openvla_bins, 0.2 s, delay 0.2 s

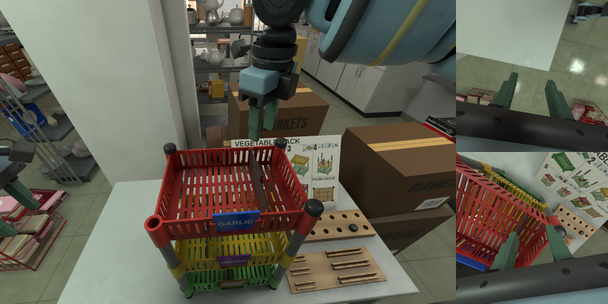R 69 -47 372, -1 77 64, 64 -49 59, 45. L -384 118 334, 0 78 63, 9 63 -77, 45. Base. Head -7 40. Camera 659, 0 -77 -64

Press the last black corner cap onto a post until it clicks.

151 131 131 128 128 128 104 128 128 128 128 128 128 105 128 128 128 128 128
